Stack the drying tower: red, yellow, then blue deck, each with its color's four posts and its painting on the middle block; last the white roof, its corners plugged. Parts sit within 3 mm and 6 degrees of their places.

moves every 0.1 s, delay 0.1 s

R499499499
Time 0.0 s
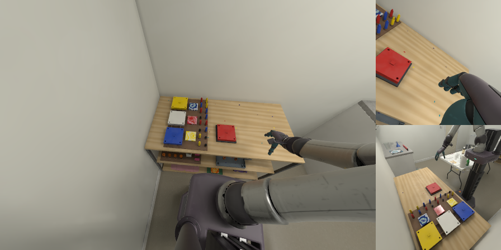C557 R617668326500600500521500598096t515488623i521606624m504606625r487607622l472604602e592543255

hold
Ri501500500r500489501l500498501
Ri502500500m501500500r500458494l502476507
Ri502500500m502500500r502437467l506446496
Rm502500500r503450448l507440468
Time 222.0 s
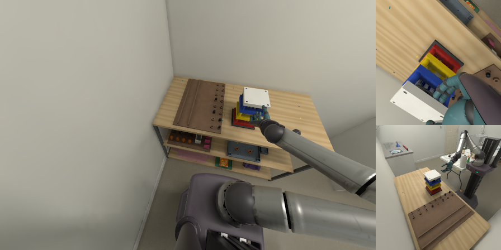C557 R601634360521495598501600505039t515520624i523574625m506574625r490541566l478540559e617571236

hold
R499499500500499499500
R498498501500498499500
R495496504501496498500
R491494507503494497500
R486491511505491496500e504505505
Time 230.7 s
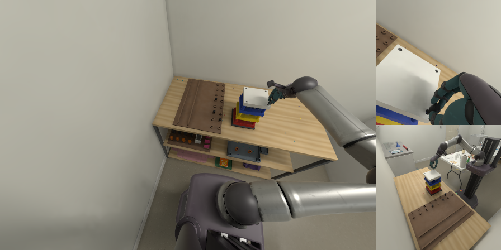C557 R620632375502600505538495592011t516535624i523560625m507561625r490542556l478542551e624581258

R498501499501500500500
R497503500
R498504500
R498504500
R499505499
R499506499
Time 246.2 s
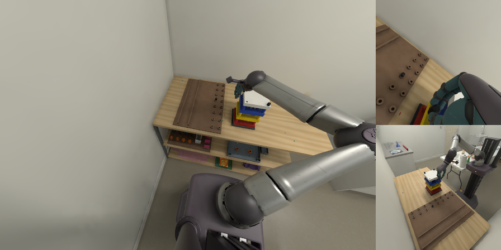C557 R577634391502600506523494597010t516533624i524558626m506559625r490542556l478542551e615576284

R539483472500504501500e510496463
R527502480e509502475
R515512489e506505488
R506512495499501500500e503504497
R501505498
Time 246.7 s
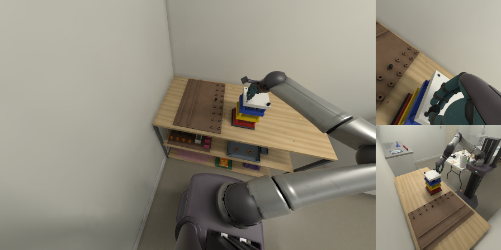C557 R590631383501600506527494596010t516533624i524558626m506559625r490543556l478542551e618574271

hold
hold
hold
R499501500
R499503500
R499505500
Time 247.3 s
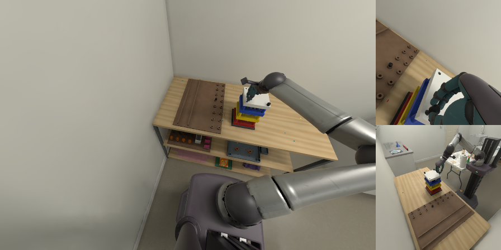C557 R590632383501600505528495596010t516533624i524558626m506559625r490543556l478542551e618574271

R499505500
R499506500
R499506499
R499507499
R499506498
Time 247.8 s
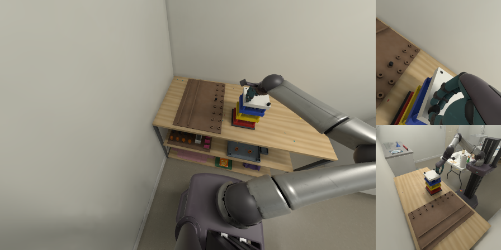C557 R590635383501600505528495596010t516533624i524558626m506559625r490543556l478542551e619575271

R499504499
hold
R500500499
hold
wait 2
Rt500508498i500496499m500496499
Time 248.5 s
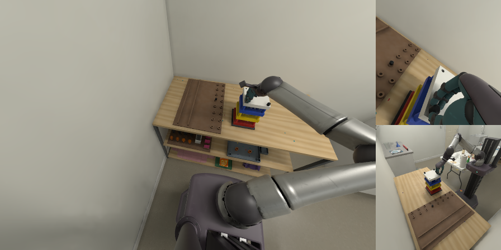C557 R590636383501600505528495596010t516533624i524558626m506559625r490543556l478542551e619575272

R499498499t500503499i500499499m500499499
R499495499t500499500i500501500m500501500
R499491500t500497500i499503500m500503500
R497484505t500495500i500505500m500505500e498498504
R493480513501499500500t500491500i500511500m500509500r500500503l500498504e495498512
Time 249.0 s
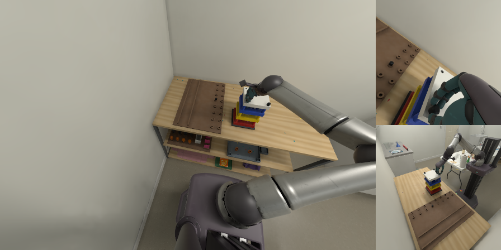C557 R590635383501600505528495596015t515531624i524560626m506562626r490543556l478542551e619575271

R484484529501498500500t500494500i500508500m500507500r500499504l500499503e491502530
R477494544500497500500t500497500r500498507l501498505e486506546
R471508554500496499500r500499504l500500503e483513558
R471519557500496499500r500501503l500500503e481519560
R473531553m500499500r500500502l500500502e481524555
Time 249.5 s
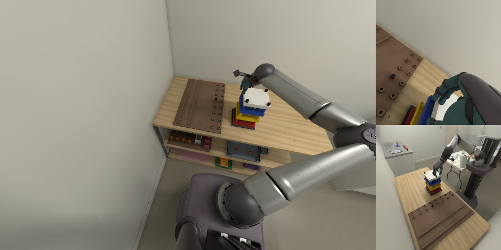C557 R582632398501600505525495597030t515524624i524569625m506569626r490541563l478540556e615576285

R475541548501497500500e481529551
R477549543r500500502l501500501e482532545
R479553539501497500500r500500502l501500501e481535543
R481555537r500499501e480537540
R481556537501498500500r500499501l500499501e477538538
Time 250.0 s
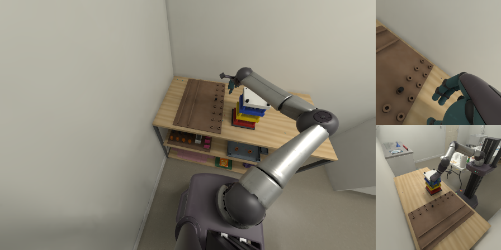C557 R572650418501600505521495598030t515524624i524569625m506569626r490541566l479540559e607588306

R481556537501498500500e474540537
R481556536501498500500e472541534
R482555535500498500500e468542533
R483553534501498499500e465542531
R486545528501498499500
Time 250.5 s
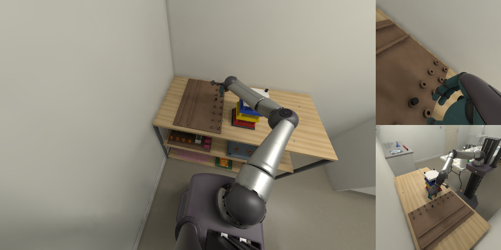C557 R564674434500600505518495598030t515524624i524569625m506569626r490540566l479539560e596604321

R490535520
R495520511501499500500
hold
hold
hold
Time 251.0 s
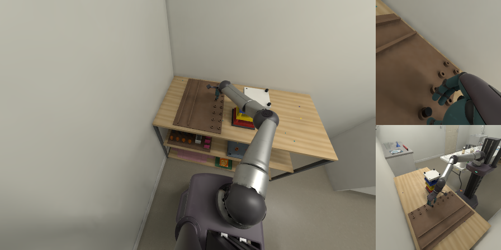C557 R561685441501600505516494599030t515524624i524569625m506569626r490540566l479539560e586615328

hold
R499505500t500505500i500495500m500494500
R498512500
R498517500t500505500i500495500m500494500
R499517500t500504500i500495500m500494500
R500512500t500504500i500495500m500494500
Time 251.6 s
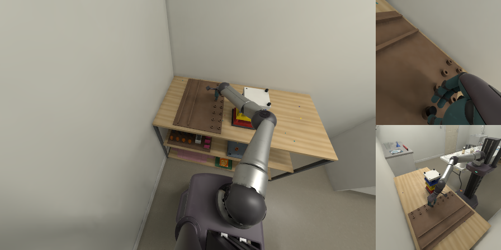C557 R561689441501600506516494599018t515529624i524564626m506562626r490540566l479539560e585616329

Rt500504500i500494500m500494500
Rt500499500i500494500m500500499
Ri500494500
Rt500503499i500499499m500496498
R501499498t500508498i499497498m500494498r500500499l500500499
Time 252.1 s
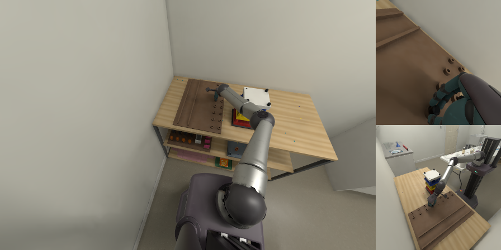C557 R560692442501600506516494599013t515530624i524556626m506560625r490540566l479539560e584618329

Rt500510498i499497498m500493498r500500497l501500497
Ri499496499
Rr500500497l501501497
Rm499493498r500500497l501501497
hold
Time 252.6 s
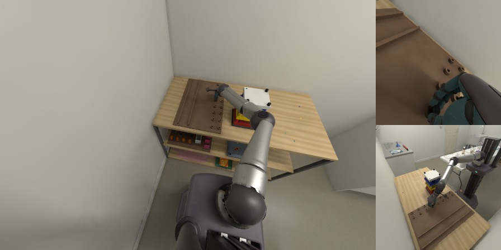C557 R561692442501600506516494599011t516532624i524556625m507559626r491540563l479539556e585618329

Rt500509497m499493497r500500497l500500498
Rl500500498
R501499498t500510497r499500497l500500498
Rm500493497l500501498
Ri499496498r500501498
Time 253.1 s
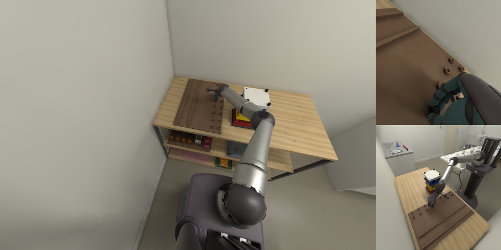C557 R561692441501600506516494599010t516532624i524556625m506558626r490540558l479540552e585618329

Rt500511497m500492497l500501499
Ri499495498m499492496r500501499l500501499
Rr499501499
R500493498m499491496
R500483498r500502499
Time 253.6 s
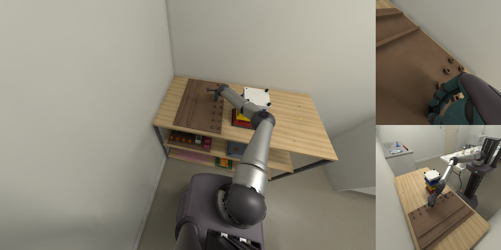C557 R561692441501600506516494599010t516532624i524556625m506558626r490541556l478541551e585618329

R503468496e508486495
R508454492500501500500e514478491
R515445488e520472486
R520442483500502500500e523468483
R524441479500502500500t499512497i499497499e524465480
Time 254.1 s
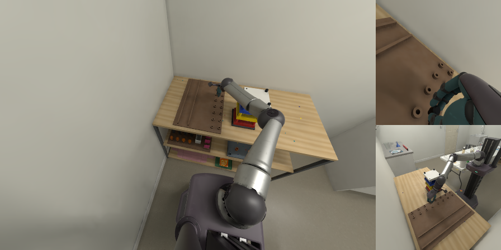C557 R564676439501600506517494598010t516532624i524555625m506557625r490543556l478541551e589611326

R526441478500502500500e523467479
R526441477499502500500e521468477
R526442477499502501500e519470477
R526443477500503501500e517471476
R528443476500503500500e516472475
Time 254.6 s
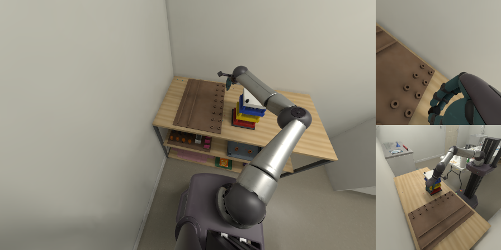C557 R575652430501600506520494598010t515532625i523556625m506558626r490543556l478541551e599597317

R530445475500503500500e515474474
R533449472499503500500e516476471
R537457468500503500500e518479468
R541466465500503500500e520482465
R538482468500503500500e519490468
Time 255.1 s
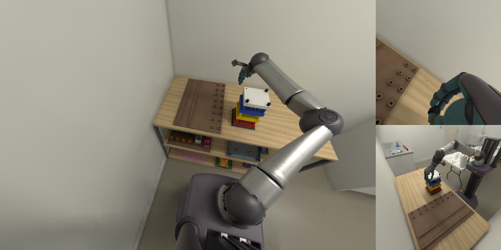C557 R588631419501600506524494597010t515532625i523556625m506558626r490543556l478541551e607585304

R527501477e515498478
R514513487e510505489
hold
hold
R500500499500501500500
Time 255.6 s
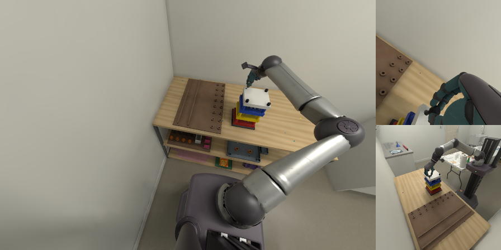C557 R597631412501600506526494596010t515532625i523556625m506558626r490543556l478541551e613583295

hold
hold
R498502501498500498500
R496504502496500497500
R496505502
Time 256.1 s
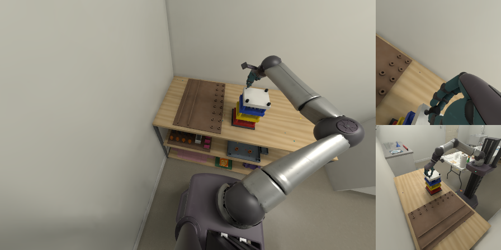C557 R597632412502600504527495596010t515532625i523556625m506558626r490543556l478541551e612583295

R497505501
hold
hold
R499502499
R499505499
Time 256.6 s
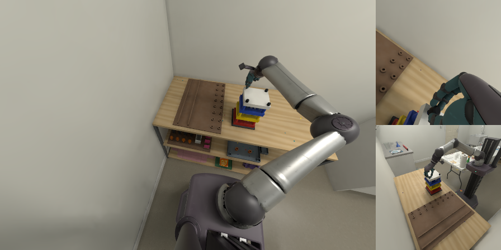C557 R597633413504600502527497596010t515532625i523556625m506558626r490543556l478541551e611583298

R499507499
R499506499
R500504499
hold
Rt499512496i500498499m500491495
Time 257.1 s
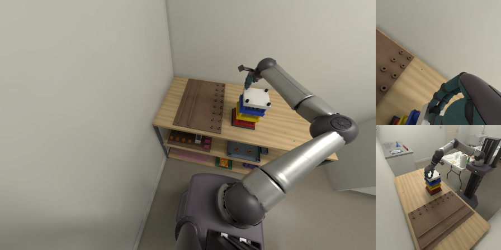C557 R596636413504600502527497596010t515532625i523556625m506558626r490543556l478541551e611584298

hold
hold
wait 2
R498499499
hold
hold
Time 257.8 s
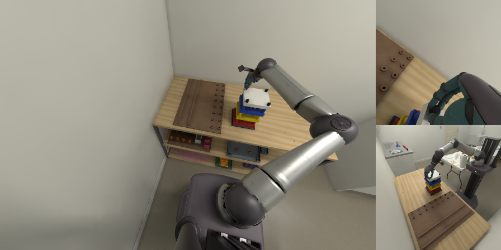C557 R596636413504600502527497596010t515532624i524556625m506558625r490543556l478541551e611584298

hold
R499498499t499509498m500493497
R499497499t500503499i500499500m500497499
R499495499t500499500i500501500m500501500
R500491499t500497500i500504500m500503500
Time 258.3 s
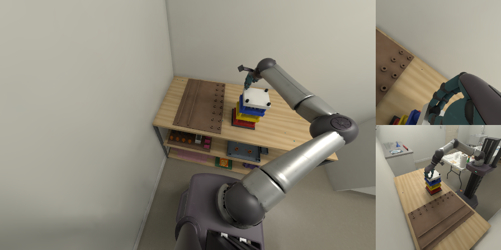C557 R596636413504600502527497596011t515531625i524556625m507558625r490543556l478541551e611584298

R500482499t500496500i500506500m500505500e498497501
R498473498t500484499i500519500m500518499r500498504l500500503e496493502
R489464495t500487500i500518501m500517500r500499504l500499503e494487499
R477458492r500498507l501498506e490480499
R463461488l500499503e488477498
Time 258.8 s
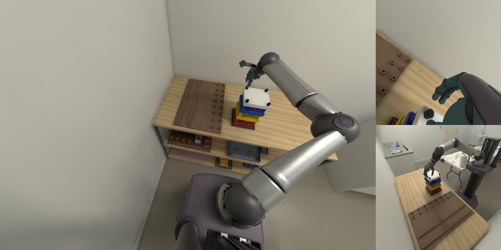C557 R595628412504600502527497596040t515518624i524573625m507574625r490542559l478541553e610581297

R454469485r500500503e487477499
R457479485r500500502l500500502
R466485488r500500502
R479491493
Rr500500501l500500501
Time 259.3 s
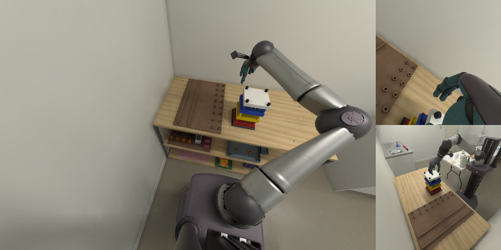C557 R580616407504600502527497596047t515515624i524577626m507578625r490541565l478540558e606572296

Rr500500501l500500501
hold
hold
hold
Rl501499501
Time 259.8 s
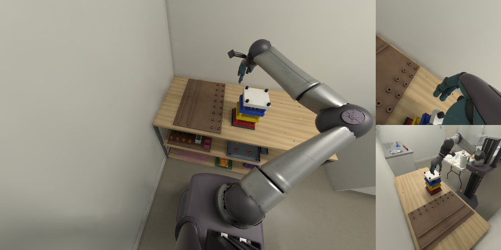C557 R577615407504600502527497596047t515515625i524577626m507578625r490541566l478540559e604571297

hold
hold
hold
hold
hold
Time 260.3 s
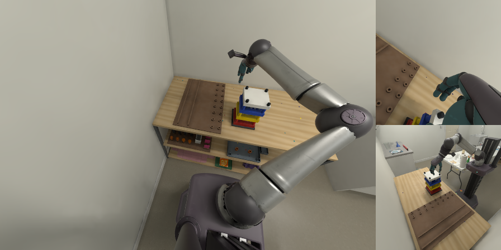C557 R577615407504600502527497596047t515515625i524577626m507578625r490541566l479539560e605571297

done
